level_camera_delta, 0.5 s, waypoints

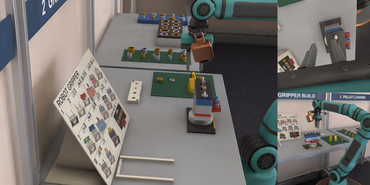R 222 613 1500, 0 100 -1, 100 0 -8, 36. Camera 798, 1 43 90, 100 -3 0

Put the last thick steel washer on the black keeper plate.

R463552701502500500500
